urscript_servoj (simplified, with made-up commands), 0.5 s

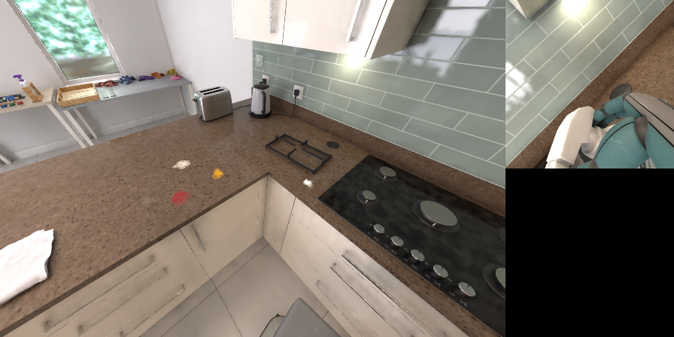R joints 47 42 -33 66 99 82 -5, 467 -403 262, 71 69 -14, 65 -72 -24, 47, tips 12 7 104, 17 64 105, 4 71 105. Torso joints 552. Base. Head 43 43. Camera 0 213 620, 54 50 -68, 68 -73 0
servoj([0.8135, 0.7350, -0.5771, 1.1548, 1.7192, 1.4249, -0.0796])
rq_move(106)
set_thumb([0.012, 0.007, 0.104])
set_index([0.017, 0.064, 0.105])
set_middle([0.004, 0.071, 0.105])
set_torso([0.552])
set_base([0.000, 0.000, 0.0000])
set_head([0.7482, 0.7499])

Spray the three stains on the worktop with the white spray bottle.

servoj([0.8126, 0.7325, -0.5785, 1.1563, 1.7183, 1.4248, -0.0809])
rq_move(153)
set_thumb([0.014, 0.018, 0.103])
set_index([0.018, 0.058, 0.105])
set_middle([0.004, 0.066, 0.105])
set_base([0.005, 0.018, -0.0085])
set_head([0.7462, 0.7499])
